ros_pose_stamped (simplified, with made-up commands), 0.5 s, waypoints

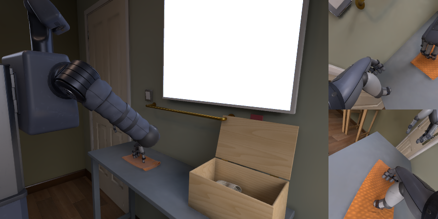R 540 6 20, 0 1 -100, 13 99 1, 72, tips 15 3 124, 21 90 126, 4 90 125, -13 91 121, -27 92 108. L 580 241 153, 6 -2 -100, -94 34 -7, 51, tips 15 -14 124, 21 -80 126, 4 -80 126, -13 -80 121, -28 -82 109. Camera -224 -815 506, 77 62 -15, 63 -77 1
right_pose: {position: {x: 0.5401, y: 0.0061, z: 0.0202}, orientation: {x: -0.066, y: -0.998, z: -0.007, w: 0.001}}
right_gripper: {position: 0.0720}
right_thumb: {thumb_x: 0.0148, thumb_y: 0.0030, thumb_z: 0.1243}
right_index: {index_x: 0.0213, index_y: 0.0900, index_z: 0.1255}
right_middle: {middle_x: 0.0037, middle_y: 0.0901, middle_z: 0.1254}
right_ring: {ring_x: -0.0128, ring_y: 0.0905, ring_z: 0.1213}
right_little: {little_x: -0.0271, little_y: 0.0916, little_z: 0.1084}
left_pose: {position: {x: 0.5802, y: 0.2407, z: 0.1534}, orientation: {x: -0.574, y: 0.818, z: -0.026, w: 0.019}}
left_gripper: {position: 0.0510}
left_thumb: {thumb_x: 0.0149, thumb_y: -0.0139, thumb_z: 0.1244}
left_index: {index_x: 0.0210, index_y: -0.0798, index_z: 0.1256}
left_middle: {middle_x: 0.0041, middle_y: -0.0799, middle_z: 0.1258}
left_ring: {ring_x: -0.0130, ring_y: -0.0801, ring_z: 0.1213}
left_little: {little_x: -0.0278, little_y: -0.0825, little_z: 0.1091}

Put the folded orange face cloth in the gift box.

right_pose: {position: {x: 0.5403, y: 0.0057, z: 0.0145}, orientation: {x: -0.066, y: -0.998, z: -0.007, w: 0.000}}
right_gripper: {position: 0.0724}
right_thumb: {thumb_x: 0.0149, thumb_y: 0.0035, thumb_z: 0.1243}
right_index: {index_x: 0.0213, index_y: 0.0901, index_z: 0.1255}
right_middle: {middle_x: 0.0045, middle_y: 0.0903, middle_z: 0.1254}
right_ring: {ring_x: -0.0128, ring_y: 0.0907, ring_z: 0.1213}
right_little: {little_x: -0.0273, little_y: 0.0928, little_z: 0.1082}
left_pose: {position: {x: 0.5802, y: 0.2406, z: 0.1535}, orientation: {x: -0.574, y: 0.818, z: -0.026, w: 0.019}}
left_gripper: {position: 0.0509}
left_thumb: {thumb_x: 0.0150, thumb_y: -0.0142, thumb_z: 0.1244}
left_index: {index_x: 0.0209, index_y: -0.0793, index_z: 0.1256}
left_middle: {middle_x: 0.0041, middle_y: -0.0800, middle_z: 0.1258}
left_ring: {ring_x: -0.0129, ring_y: -0.0795, ring_z: 0.1213}
left_little: {little_x: -0.0278, little_y: -0.0827, little_z: 0.1090}
